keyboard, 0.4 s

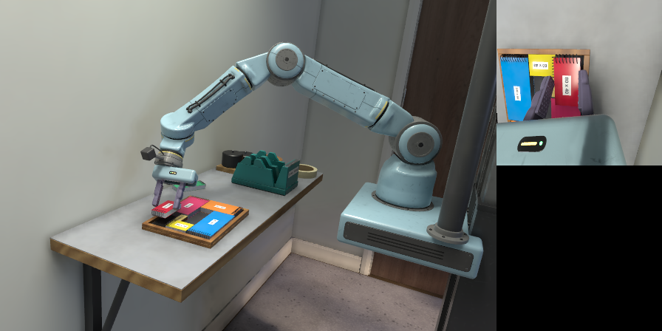R -184 372 906, -11 79 -60, -98 0 18, 40. Camera 1229, 2 28 96, 100 -9 0

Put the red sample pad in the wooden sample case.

> a1 f1 s1 x9
